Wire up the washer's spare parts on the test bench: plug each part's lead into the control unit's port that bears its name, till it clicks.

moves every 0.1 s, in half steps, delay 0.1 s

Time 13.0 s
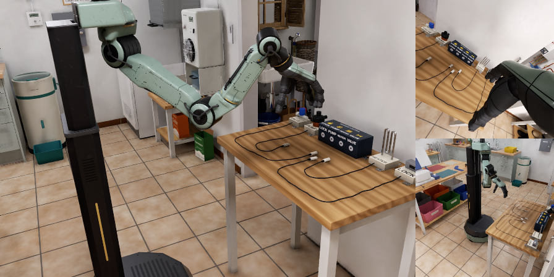C522 R571600561500600500592500539115t519487648i527625649m505626650r484626645e494606572

hold
B500500498
B500500494
B500500489
B500500483
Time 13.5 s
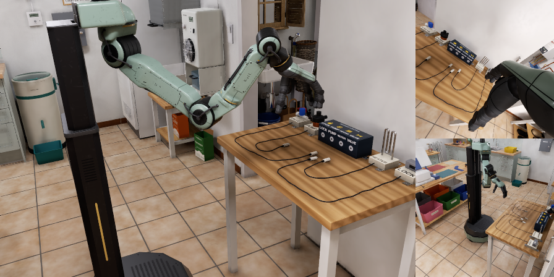C522 R571600559500600500593500538115t519487648i527625649m505626650r484626645e494606571

B500500477
R498500498 B500500472
B500500467
B500500462
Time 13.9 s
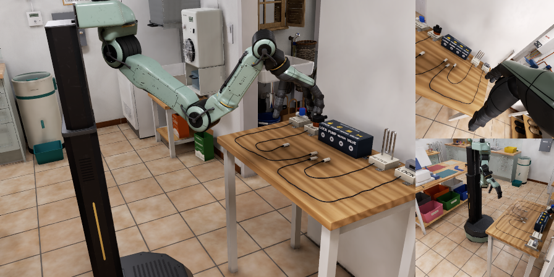C522 R567600546500600500595500531115t519487648i527625649m505626650r484626645e491606565

B500500458
R500500498 B500500454
B500500450
B500500446
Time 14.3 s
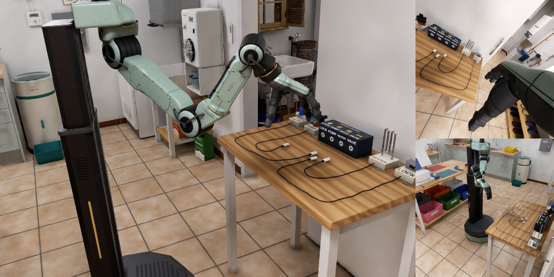C522 R557600524500600500598500517115t519487648i527625649m505626650r484626645e485606553

B500500443
B500500440
R498498500 B500500437
B500500435
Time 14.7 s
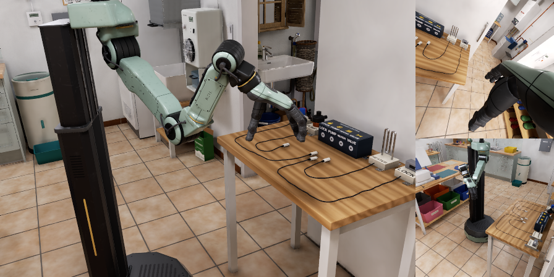C522 R540600496500600500600500499115t519487648i527625649m505626650r484626645e474606538

B500500434
R500500500 B500500433
B500500432
B500500432
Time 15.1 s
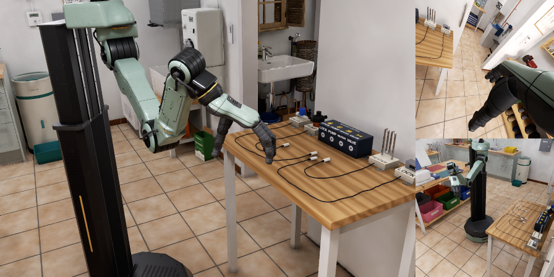C522 R514600469500600500598500479115t519487648i527625649m505626650r484626645e459606524

B500500432
B500500433
B500500434
B500500435
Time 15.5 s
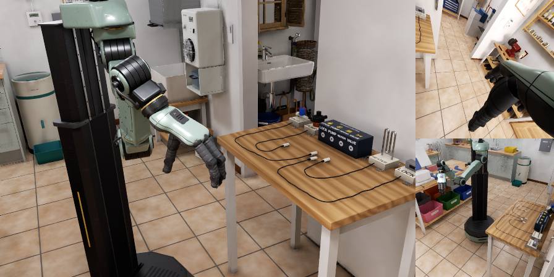C522 R482600448500600500591500459115t519487648i527625649m505626650r484626645e440606513

B500500437
B500500440
B500500443
B500500446
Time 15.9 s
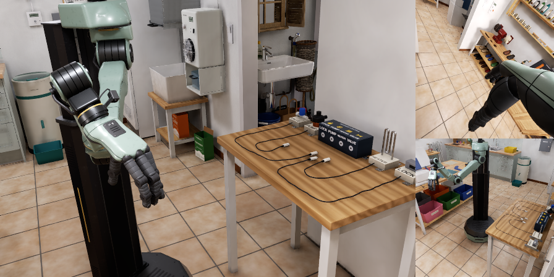C522 R450600434500600500581500442115t519487648i527625649m505626650r484626645e421606506

B500500450
R502500501 B500500454
B500500458
B500500462
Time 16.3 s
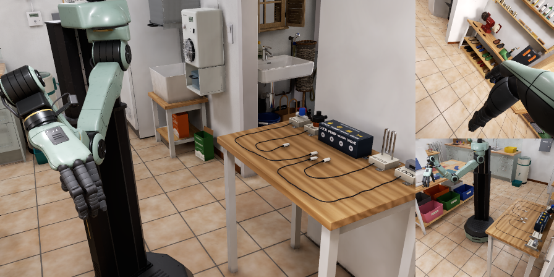C522 R424600428500600500572500430115t519487648i527625649m505626650r484626645e405606504

B500500467
B500500472
R502500501 B500500478
B500500483
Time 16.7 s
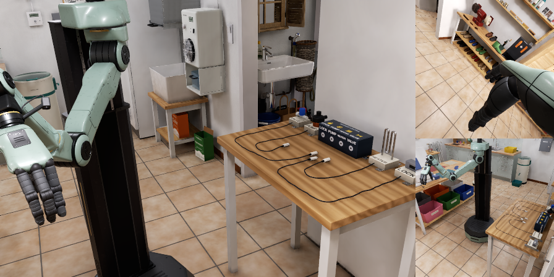C522 R406600427500600500564500423115t519487648i527625649m505626650r484626645e395606504

R504500500 B500500488
B500500494
B500500500
B501500505
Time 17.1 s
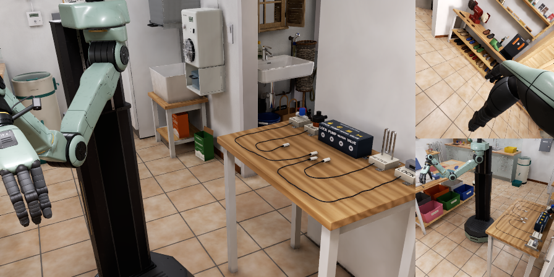C522 R401600426500600500562500422115t519487648i527625649m505626650r484626645e391606504

B503500511
B505500518
B506500523
R504500500 B507500528
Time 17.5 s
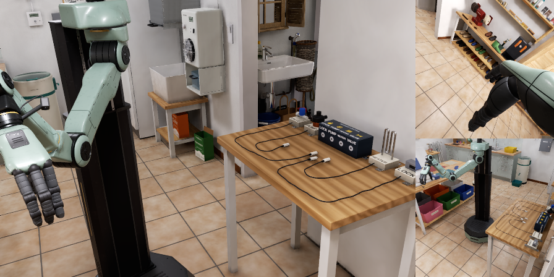C522 R409600426500600500565499424115t519487648i527625649m505626650r484626645e395606503

B508500532
B510500537
B511500542
R503500499 B512501547
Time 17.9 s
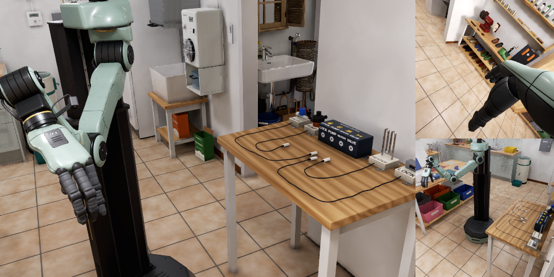C522 R431600425500600500573500431115t519487648i527625649m505626650r484626645e408606500

B514501551
B515501553
R502500501 B515501556
R502500501 B515501559
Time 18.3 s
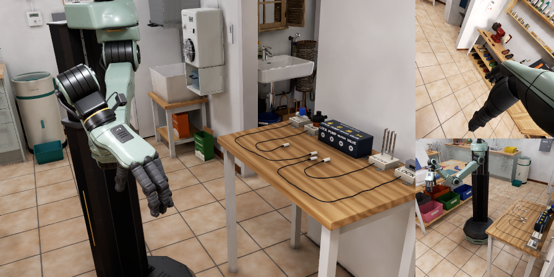C522 R464600428500600500583500444115t519487648i527625649m505626650r484626645e428606498

B516501562
B517501564
B518501566
B518501567
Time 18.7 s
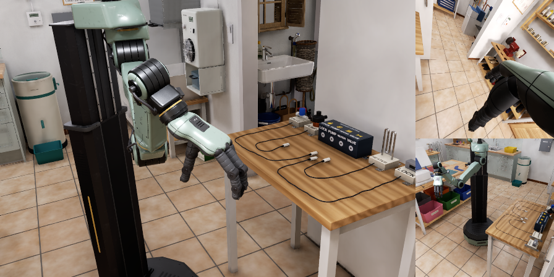C522 R503600439500600500592500461115t519487648i527625649m505626650r484626645e453606501

B518501568
B518501569
B518501568
B518501567
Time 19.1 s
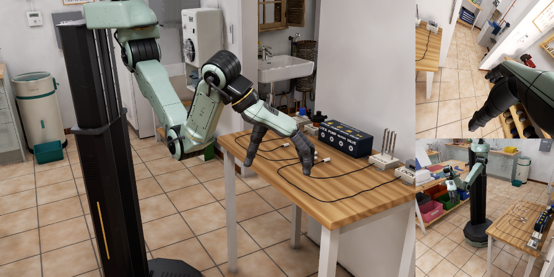C522 R541600459500600500598500482115t519487648i527625649m505626650r484626645e479606509

B518501566
B517501565
B517501563
B516501560
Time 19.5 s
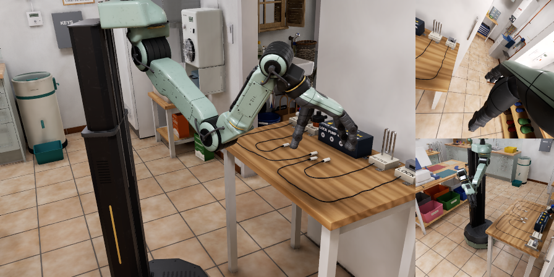C522 R574600486500600500600500502115t519487648i527625649m505626650r484626645e503606523

B515501557
B514501554
B514501550
B513501546
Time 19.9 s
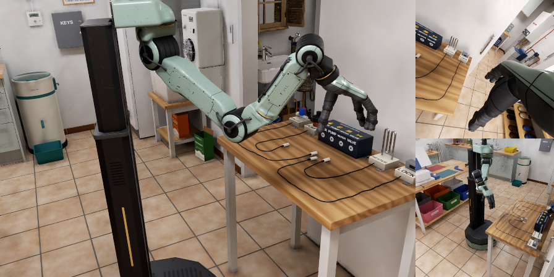C522 R597600514500600500598500520115t519487648i527625649m505626650r484626645e521606538

B511501542
B510501537
B509501532
R498498498 B507501528
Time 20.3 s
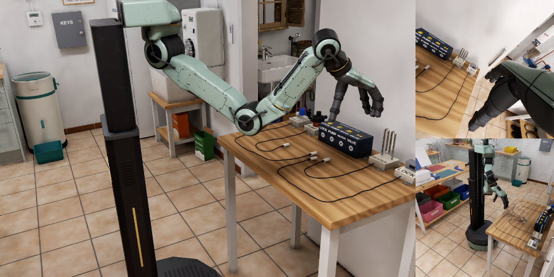C522 R610600537500600500595500532115t519487648i527625649m505626650r484626645e533606551

B506501523
R498500498 B505500517
R498500498 B503500511
B501500506
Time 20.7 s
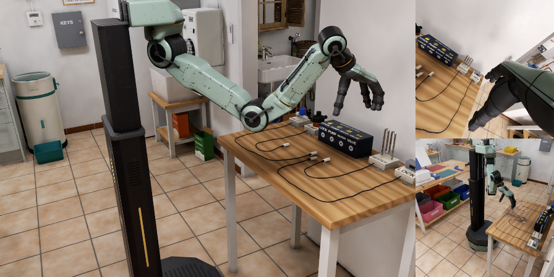C522 R616600548500600500593500538115t519487648i527625649m505626650r484626645e538606559

hold
hold
hold
hold
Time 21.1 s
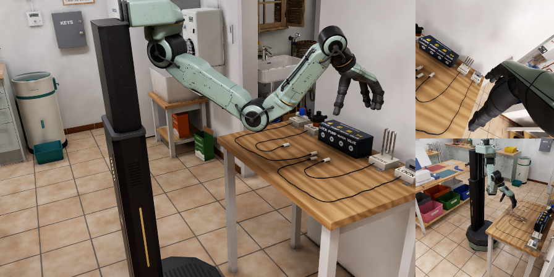C522 R616600549500600500592500538115t519487648i527625649m505626650r484626645e539606560

hold
Ri499500500m500492500r500498500
Ri496500500m500469494r500477500
Ri494500499m501440472r501439484
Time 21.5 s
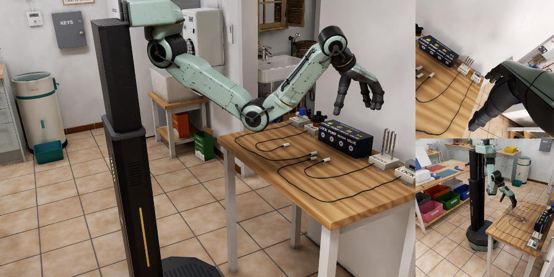C522 R616600549500600500592500538115t519487648i527625649m505621650r484624646e539606560

Ri494500499m502439447r502427449
Rm502462453r502451438
Rr502483453
Rm501497492r501498484
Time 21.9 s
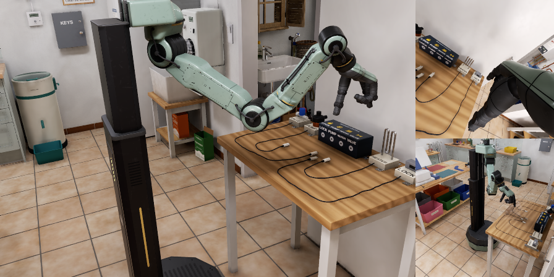C522 R616600549500600500592500538083t519487647i520625648m507554598r486548591e539606560

Rm501499493r501500494
hold
hold
hold
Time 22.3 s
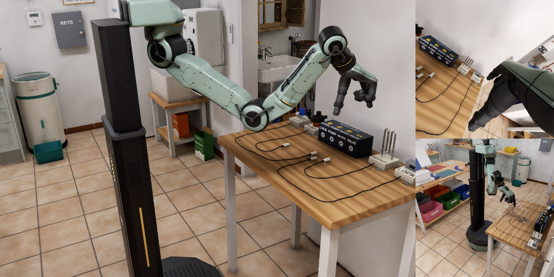C522 R616600549500600500592500538083t519487647i520625648m508553590r487548580e539606560

R497504506498498498500t500501500i499496501
R496508516499492496500t500504501i499489502
R491520533495484491500t500507501i500486502
R487530547494478487500t500509501i500487501
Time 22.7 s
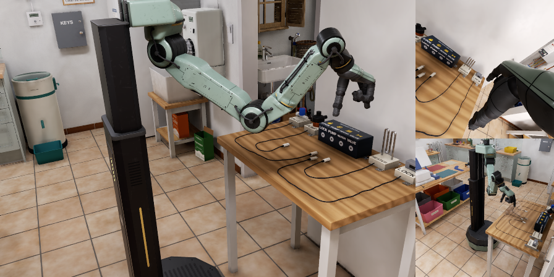C522 R615601551503600499590498542077t520489648i519617650m508553590r487548580e538608561

R483536556492472485500t500511500i500489500
R481536558493470483500t500511500i500490500
R481538560493470483500t500511500i500489500
R481540560493470483500t500510500i500489500
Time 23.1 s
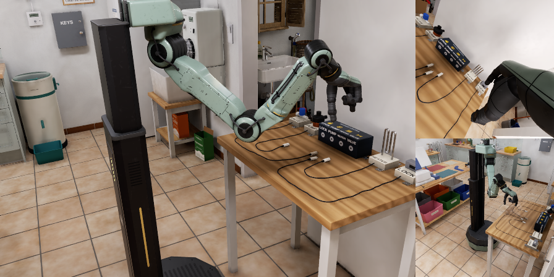C522 R612609564517598495579490561056t520503649i519603650m508553590r487548580e532619567

R483540558493472483500t500511500i500489500
R483540558493472483500t500511500i500489500
R481538558494470483500t500511500i501489500
R481538558494470483500t500510500i501489500
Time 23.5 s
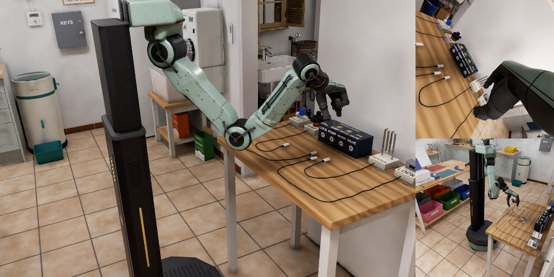C522 R609618577532595493561485578036t520516649i520589650m508553590r487548580e524630575

R483540558493470483500t500510500i500494500
R483540556493470483500t500510500i500494500
R481540556493470483500t500510500
R481542556493472483500t500504499i501492498
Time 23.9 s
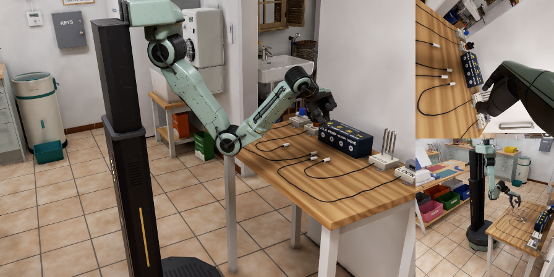C522 R605626590546589497539483590019t520528649i520580650m508553590r487548580e515638581

R484544554493472483500t502520495i504478493m500500497r500500497
R484546552492470485500t500501500i500501500m499500500r499500500
R485548548493470483500t500501500i500502501
R485552546493470483500t499494502i498513503m500500502r500500502
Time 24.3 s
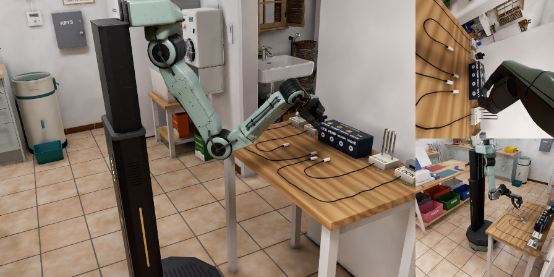C522 R602636602557582503516486598003t520539647i522569648m508553588r486548579e506644588

R487554545493470483500
R488556541493470483500i499504501
R488560537493470483500
R489562531493472483500
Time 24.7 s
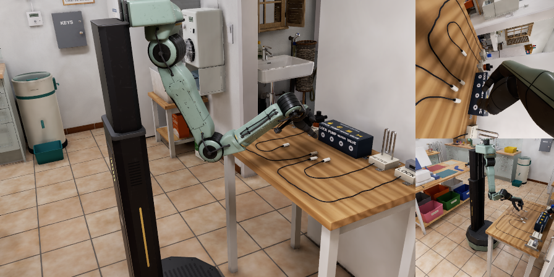C522 R600648612566574512491492599011t520535648i521578650m508553590r487548580e498649592

R490564523493472483500
R493562517494474485500
R496556512495482491500
R497546508497492495500
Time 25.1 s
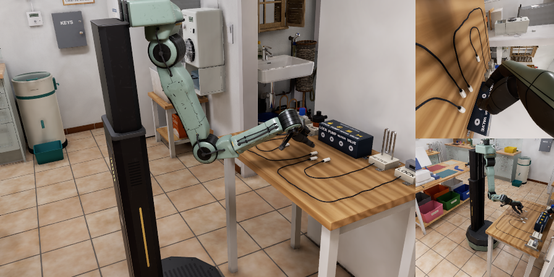C522 R598662618571566523471499596011t520535648i521578650m508553590r487548580e492651594

R499530504
R500514500
hold
hold
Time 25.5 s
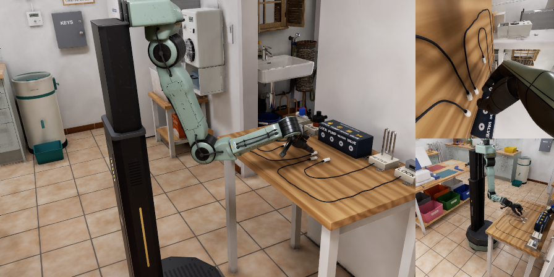C522 R598667618572565523469500595011t520535648i521578650m508553590r487548580e490652595

R500500500
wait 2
R508510503503500496500
R516520504505500493500
R519536507506498489500
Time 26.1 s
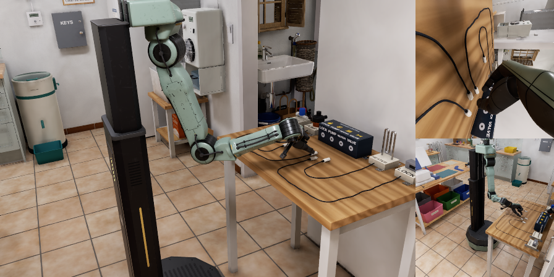C522 R599669619573564524469499595011t520535648i521578650m508553590r487548580e490652595

R517548507506498487500
R511544506505500491500
R504534501
R500520500
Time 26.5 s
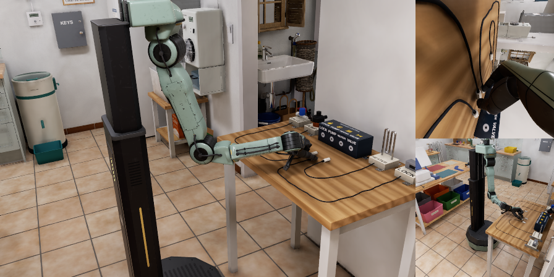C522 R603678620577557527468498595011t520535648i521578650m508553590r487548580e488652595

R498510500
hold
R500500500
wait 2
Rt500503500i500496500
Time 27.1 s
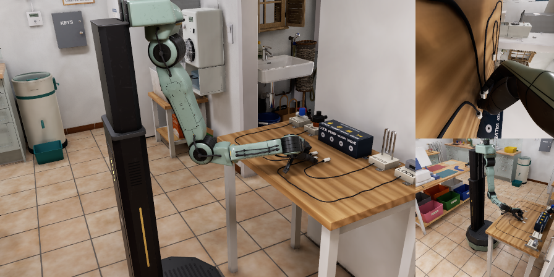C522 R603680620577557527468498595011t519535648i521578650m508553590r487548580e488652595

Rt500505500i500495500
Ri500495500
Rt500504500i501495500
Rt500503500i501494500
